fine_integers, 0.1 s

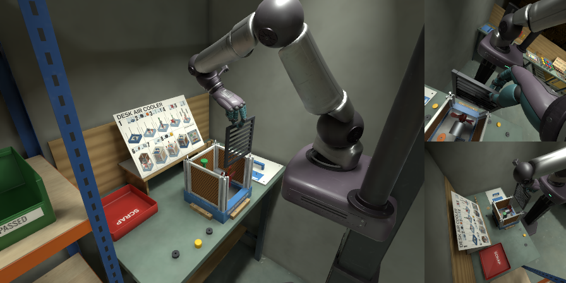R 378 36 424, -7 -20 -98, -100 1 7, 5, tips 15 37 124, 23 57 125, 6 57 125, -10 42 56, -22 42 51. Base. Camera -22 684 735, 55 -70 -46, -78 -62 1
37799,3596,42384,20789,-20893,1324,527,1480,3683,12414,2322,5746,12531,567,5673,12492,-970,4239,5586,-2191,4168,5071,0,0,0

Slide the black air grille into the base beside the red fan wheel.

37720,3708,41929,20656,-20980,1228,0,1680,5021,11941,2246,5090,12281,573,5084,12222,-984,4180,5604,-2158,4170,5066,2,4,0
